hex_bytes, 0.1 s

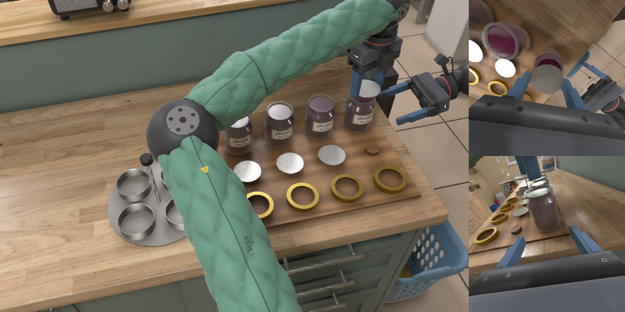R 371 765 821, -95 26 -20, -20 0 98, 90. L 283 670 794, 0 100 -1, 86 1 51, 63. Camera 811, -3 75 66, 100 5 0

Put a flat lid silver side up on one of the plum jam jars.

80B7F37FF7FF8008002F48078038288008057EA782
